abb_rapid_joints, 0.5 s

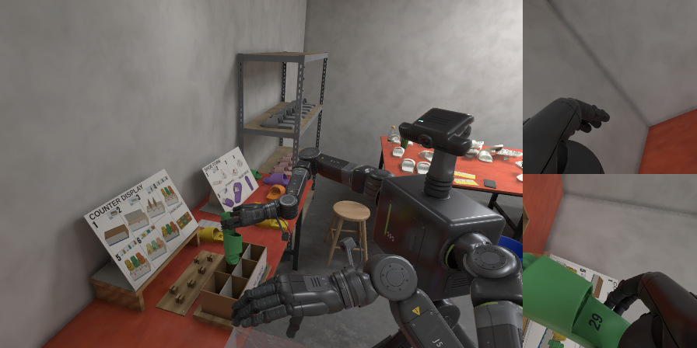R joints 90 66 -106 124 -8 -60 41, 543 -301 274, 73 -54 -42, 68 67 30, 43, tips 15 18 124, 23 76 125, 7 75 125, -10 43 56, -22 41 51. L joints 61 53 -29 122 41 -76 40, 531 255 426, 57 -6 -82, -82 9 -57, 96, tips 15 12 123, 21 -106 124, 4 -106 125, -13 -107 122, -28 -104 102. Torso joints 320. Base. Camera 619 619 867, -19 -90 -40, -98 20 2
T_ROB_R: MoveAbsJ [90.4,66.2,-106.2,124.4,-8.0,-60.2,41.0], vmax, fine, tool0;
T_ROB_R: g_MoveTo 43.0;
T_ROB_R: Set_thumb [14.9,17.5,124.0];
T_ROB_R: Set_index [23.2,76.2,125.2];
T_ROB_R: Set_middle [6.7,75.0,124.9];
T_ROB_R: Set_ring [-10.0,43.4,55.6];
T_ROB_R: Set_little [-21.8,41.3,51.1];
T_ROB_L: MoveAbsJ [60.9,53.5,-28.7,121.6,41.0,-76.1,39.6], vmax, fine, tool0;
T_ROB_L: g_MoveTo 96.0;
T_ROB_L: Set_thumb [15.1,12.0,123.1];
T_ROB_L: Set_index [21.1,-105.7,124.2];
T_ROB_L: Set_middle [4.0,-106.2,125.3];
T_ROB_L: Set_ring [-12.5,-106.9,121.5];
T_ROB_L: Set_little [-28.1,-104.4,102.2];
Set_torso [320.3];
Set_base [0.0,0.0,0.0];

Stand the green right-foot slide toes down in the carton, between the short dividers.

T_ROB_R: MoveAbsJ [92.3,62.4,-113.0,121.7,-21.8,-54.5,24.0], vmax, fine, tool0;
T_ROB_R: g_MoveTo 28.5;
T_ROB_R: Set_thumb [16.9,44.6,117.1];
T_ROB_R: Set_index [22.1,63.2,122.7];
T_ROB_R: Set_middle [6.3,60.8,120.9];
T_ROB_R: Set_ring [-10.2,43.7,55.4];
T_ROB_R: Set_little [-21.3,41.3,51.1];
T_ROB_L: MoveAbsJ [61.0,53.5,-28.7,121.6,41.0,-76.2,39.6], vmax, fine, tool0;
